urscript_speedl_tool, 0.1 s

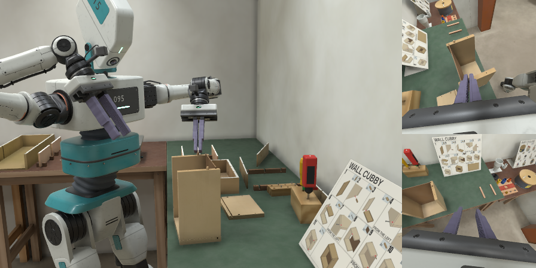R -214 194 1016, 54 81 -20, -35 0 -94, 40. L -16 320 1346, -4 79 -61, -100 1 9, 4. Base. Camera 577, 0 20 98, 100 2 0

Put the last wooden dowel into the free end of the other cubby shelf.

speedl(in_tool([0.000, 0.000, 0.000, 0.00, 0.00, 0.00]), a=5) # right
rq_move(175) # right
speedl(in_tool([0.000, 0.000, 0.000, 0.00, 0.00, 0.00]), a=5) # left
rq_move(254) # left
set_base([0.000, 0.000, 0.00])
